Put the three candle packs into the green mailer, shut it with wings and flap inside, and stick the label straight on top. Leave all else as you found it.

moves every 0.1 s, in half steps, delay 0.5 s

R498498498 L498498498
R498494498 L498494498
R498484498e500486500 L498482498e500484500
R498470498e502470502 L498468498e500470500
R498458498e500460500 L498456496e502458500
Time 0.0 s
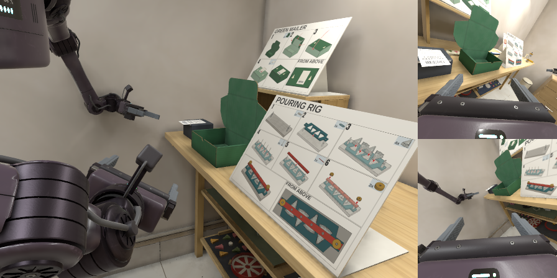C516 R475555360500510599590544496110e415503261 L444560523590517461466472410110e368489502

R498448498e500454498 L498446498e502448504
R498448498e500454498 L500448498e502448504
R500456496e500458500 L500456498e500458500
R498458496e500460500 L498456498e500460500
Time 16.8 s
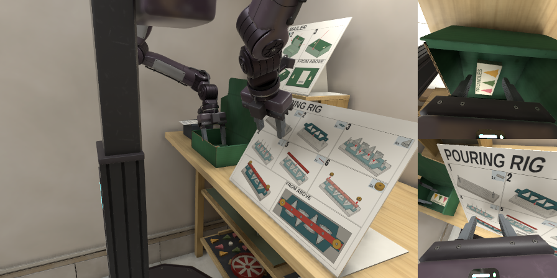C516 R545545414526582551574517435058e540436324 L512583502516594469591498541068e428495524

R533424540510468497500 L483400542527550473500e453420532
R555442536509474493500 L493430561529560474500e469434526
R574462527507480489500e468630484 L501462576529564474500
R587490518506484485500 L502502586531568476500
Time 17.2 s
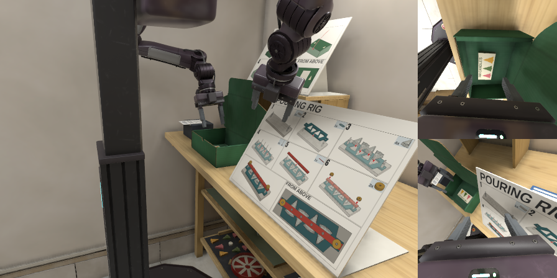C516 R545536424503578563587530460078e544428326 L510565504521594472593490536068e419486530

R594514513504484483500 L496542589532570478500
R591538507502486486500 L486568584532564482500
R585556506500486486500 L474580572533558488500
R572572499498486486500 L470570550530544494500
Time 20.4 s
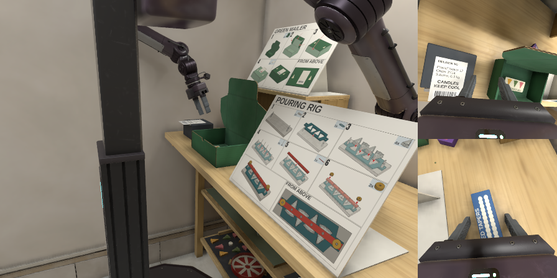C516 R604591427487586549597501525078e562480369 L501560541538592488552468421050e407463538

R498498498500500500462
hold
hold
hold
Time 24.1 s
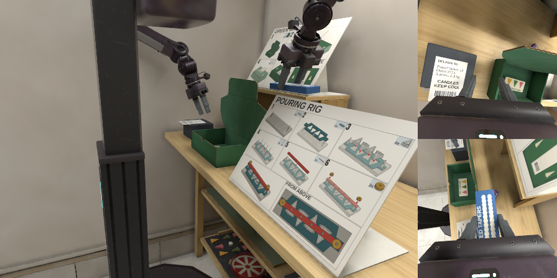C516 R562520453491587549594492532045e562456345 L500560541538592488552468421050e407463538

R437558546504498502500
R441564549504496502500
R448570553
R453574558500498502500
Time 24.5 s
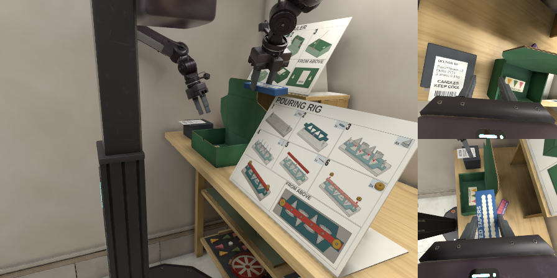C516 R542523462490584553593490534045e563463350 L500560541538592488552468421050e407463538

R457576562498496502500
R461578561496496504500
R463580561495496505500
R465578561493498505500
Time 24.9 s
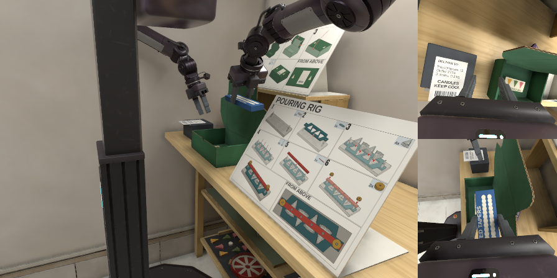C516 R529537473488583555593490536045e561476360 L500560541538592488552468421050e407463538

R469574558493498505500
R474570549493496505500
R479566541495498505500
R485562526496500502500
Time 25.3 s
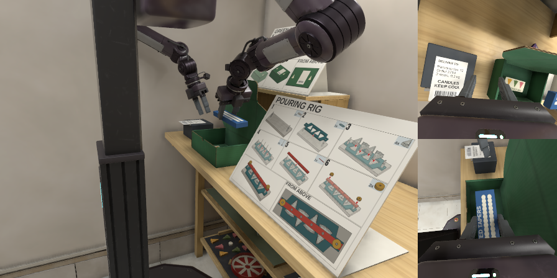C516 R520554487484583553592493539045e557488375 L500560542538592488552468421050e407463538

R493558511
R500550502500500500500
R500542498
R500526498
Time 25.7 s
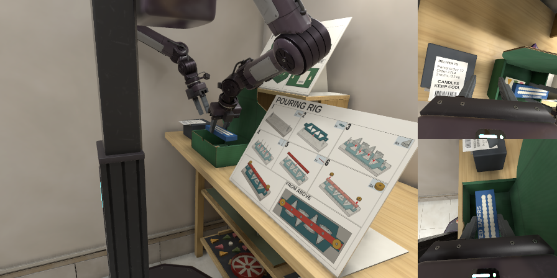C516 R513570500480586547591499541045e551495393 L500560542538592488552468421050e407463538

R500514496500500500513
hold
hold
R500498498
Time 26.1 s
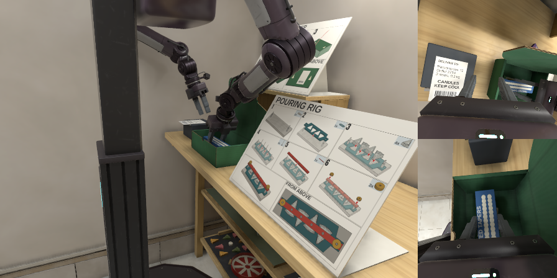C516 R512583503479586546591501541045e547497400 L500560541538592488552468421050e407463538

hold
hold
hold
hold
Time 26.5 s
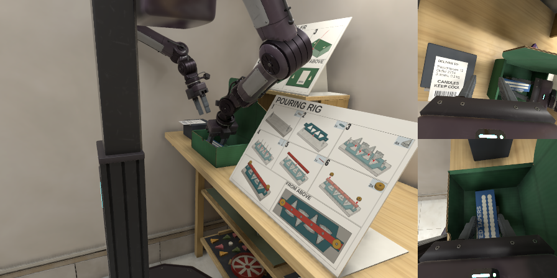C516 R512586502479586546591501541048e545498402 L500560541538592488552468421050e407463538

hold
R500498496
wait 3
R501486494
R505468487
R508446481
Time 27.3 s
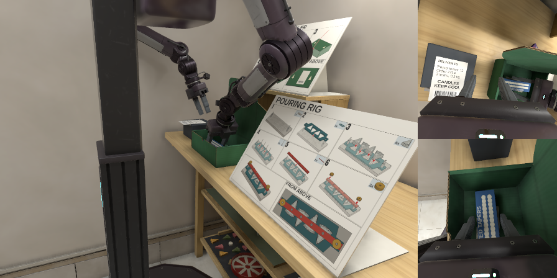C516 R512586502479586546591501541058e546498401 L500560541538592488552468421050e407463538

R511430473500502500500
R514420466
R517418458500504500513e522482451
R522420449498506500500e522480445
R527424440498504500500e524476445
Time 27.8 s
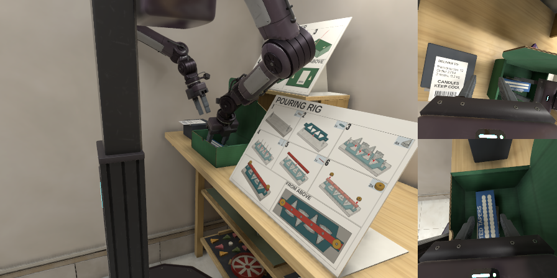C516 R512582501479586546591501541058e547497400 L500560542538592488552468421050e407463538

R531424440498504500500
R533426440498506500500
R539428441498506500500
R546430446500504502500
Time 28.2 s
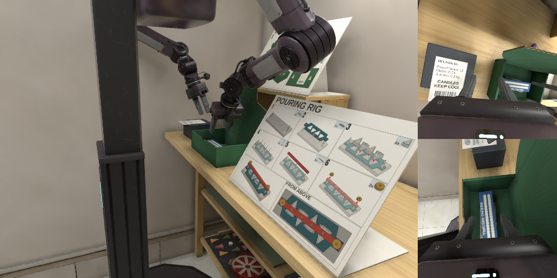C516 R515566494480586546592500539058e553493390 L500560541538592488552468421050e407463538

R557436453500504502500
R570442459498506502500
R585458468496506502500
R596474477498504502500
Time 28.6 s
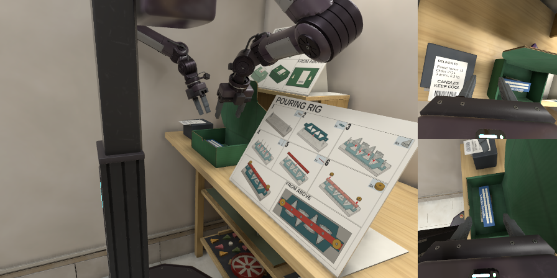C516 R521551483481587546593501536071e558487377 L500560541538592488552468421050e407463538

R603494484498504502500
R605512489498504502500
R600528494498504500500
R592542497498504500500
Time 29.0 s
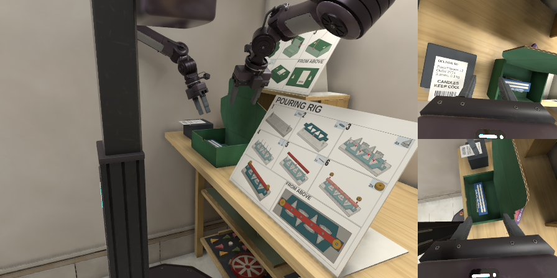C516 R535535472483587547595502532071e563477366 L500560541538592488552468421050e407463538

R577558503498504498500
R561570509499504494500
R542582515499502490500
R525592521501502488500
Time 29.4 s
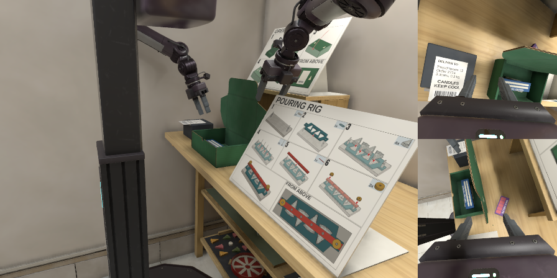C516 R557533468483587546596504528071e566471362 L500560541538592488552468421050e407463538

R505594528501504488500
R492592533499506488500
R481584545497510490500
R476574553497512492500
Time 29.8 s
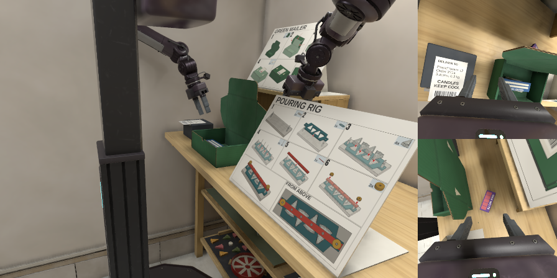C516 R575545469485588545597503526071e567472367 L501560541538592488552468421050e407463538

R469560560496514496500
R465546565492518503500
R463532561493520507500
R466522550493518507500
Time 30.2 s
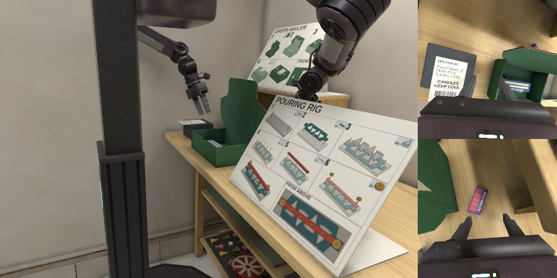C516 R578566475493589545597496524071e564480375 L500560541538592488552468421050e407463538

R475510531495512505500
R488502516496506502500
hold
hold
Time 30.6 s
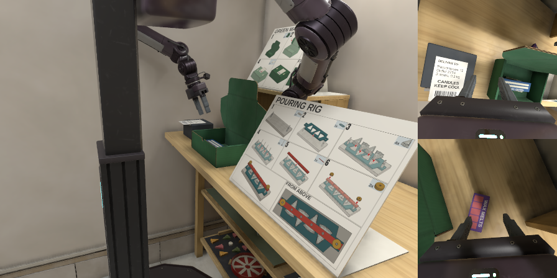C516 R572580489499591541599495513071e560487391 L500560541538592488552468421050e407463538

hold
hold
R498512502504502502500
R498528504508502501500
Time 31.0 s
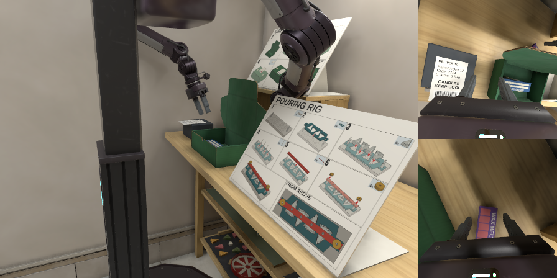C516 R567583497499593537600500504071e556490401 L500560542538592488552468421050e407463538

R498534502510500501500
R500530502510500499500
R500518500
hold
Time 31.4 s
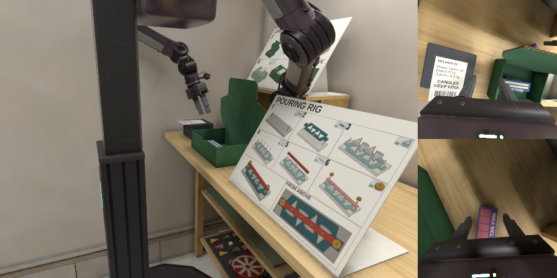C516 R567583497499593537600500504071e556489402 L500560541538592488552468421050e407463538

hold
R500498498500500500468
hold
hold
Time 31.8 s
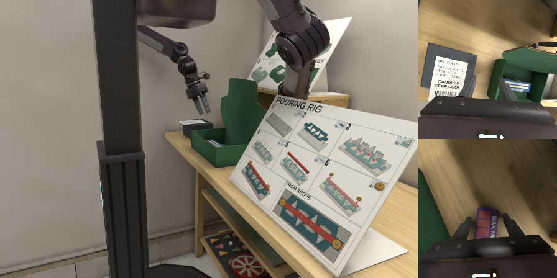C516 R567590498499590543600500503071e554491403 L500560541538592488552468421050e407463538

hold
hold
hold
R498496498
R499486494
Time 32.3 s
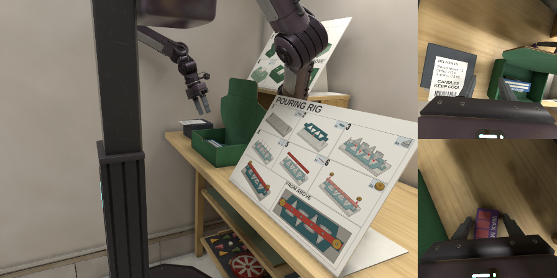C516 R567591498499590543600500503071e554492403 L500560541538592488552468421050e407463538

R503472490
R505466489
R503470490
R501482492
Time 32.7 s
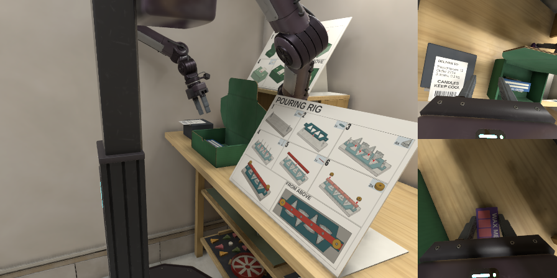C516 R567591498499590543600500503049e554492403 L500560541538592488552468421050e407463538

hold
hold
R503492488502496500500e501502488
R509482473504490498500e507496471
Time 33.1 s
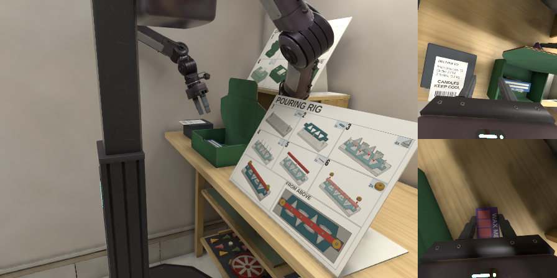C516 R568587497499590543600500503049e556491399 L500560542538592488552468421050e407463538

R519470453505484495500
R523458441507480495500
R524446435508480497500
R522436435508482499500
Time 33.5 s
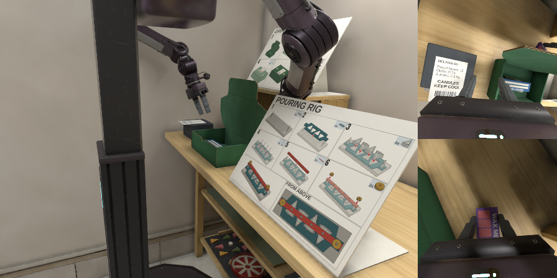C516 R568584497499590543600500503049e556490398 L500560541538592488552468421050e407463538

R519426441506484499500
R512420450504486500500
R507412459502488500500
R502406466500488502500
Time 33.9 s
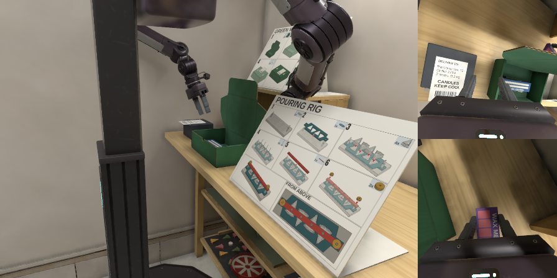C516 R572578488497589546599496514049e560487387 L500560541538592488552468421050e407463538

R495404472500490500500
R485404480502492500500
R474404481502492498500
R462404484502492498500
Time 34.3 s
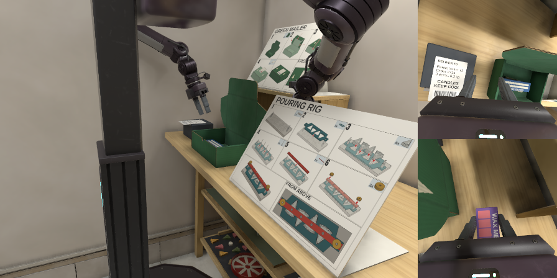C516 R576562475492587549597494525049e564479371 L500560541538592488552468421050e407463538

R446410486502492498500
R432422488504494496500
R421440493504496496500
R411460496504496498500
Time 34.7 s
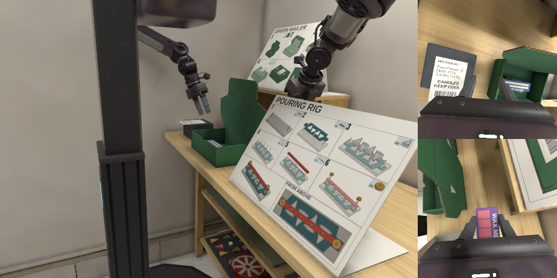C516 R575542469489586550594494532049e566470363 L500560541538592488552468421050e407463538

R406484505504496498500
R407508513504498498500
R412532523504498500500
R421552530
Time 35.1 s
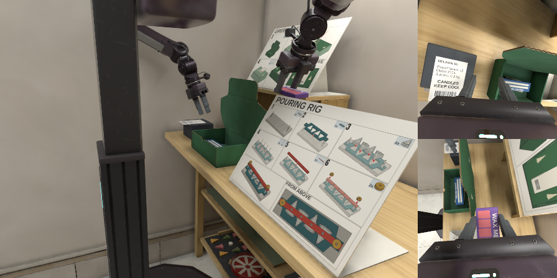C516 R564523466489586550592490537049e567463357 L500560541538592488552468421050e407463538

R432570538502500502500
R441578543
R447582547498500502500
R455580548496502502500
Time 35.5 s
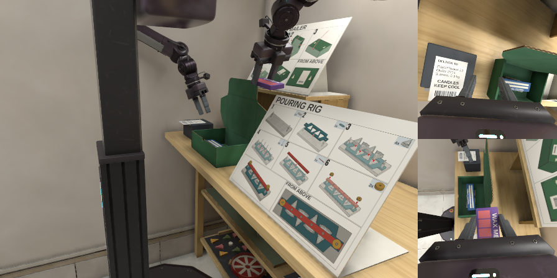C516 R545519467490585552591487539049e566466359 L500560541538592488552468421050e407463538

R462580551494502503500
R464578555492502503500
R464576557491502505500
R466576556489502505500
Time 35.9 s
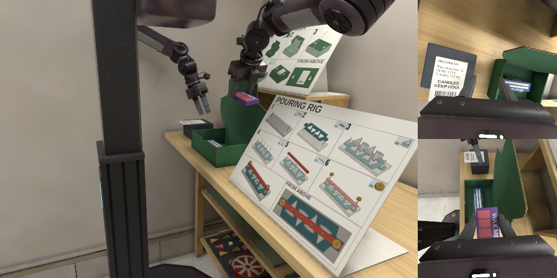C516 R531531475488584553591487539049e562479367 L500560541538592488552468421050e407463539

R470574552489502505500e463530579
R473570545491502505500
R481562530492502503500
R491556513
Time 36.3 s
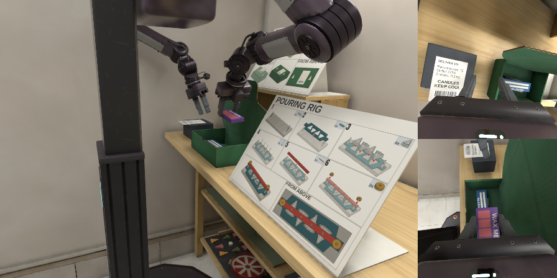C516 R520551488487586549592492539049e557489381 L500560541538592488552468421050e407463538

R498550502
R500542498
R500528496500500500500
R500514496500500500513
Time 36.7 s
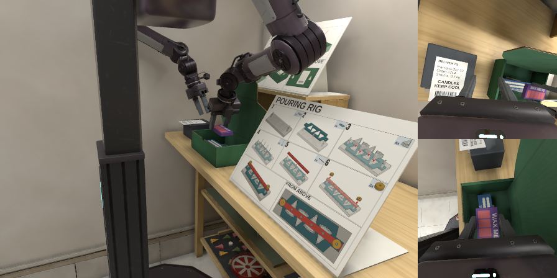C516 R513568500484589542592499538049e550495398 L500560542538592488552468421050e407463538

R500504498
hold
hold
hold
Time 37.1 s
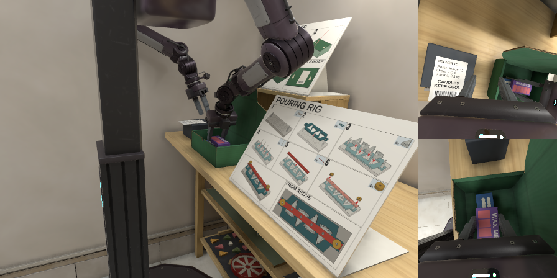C516 R512579502484590540593500538049e546497403 L500560541538592488552468421050e407463538

hold
R500496498
R501484494
R503468490
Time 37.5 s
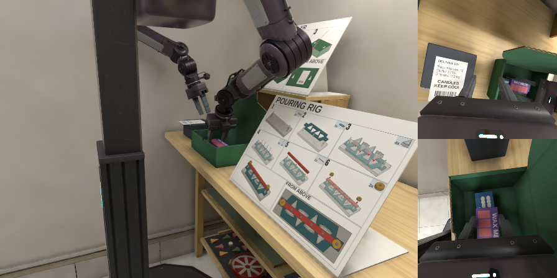C516 R512581502484590540593500538050e546497403 L500560541538592488552468421050e407463538

R506446483
R509428475502502500500e518494464
R519426455506510499500
R527434436512518499488
